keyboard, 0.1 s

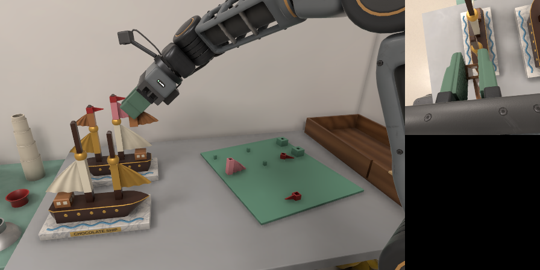R -148 180 536, -73 68 -12, -15 0 99, 17. Base. Camera 1240, 0 41 91, 100 0 0

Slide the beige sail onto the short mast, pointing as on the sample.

> a10 s2 x3
